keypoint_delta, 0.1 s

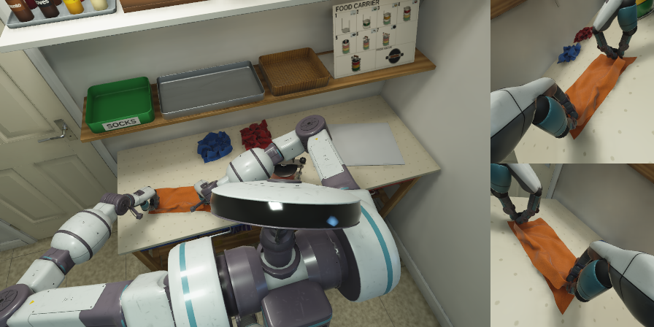R -216 1187 635, 0 100 -1, -48 1 88, 0, tips 22 51 152, 30 68 154, 6 65 152. L -463 1188 604, 0 100 0, -37 0 -93, 0, tips 21 -55 150, 30 -68 154, 6 -67 152. Base. Camera 2036, -2 81 58, 100 2 0

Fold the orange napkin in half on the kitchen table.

R500502499t502521492i499484493m501497499 L500502500t503485493i499514494m500504498 B500500500
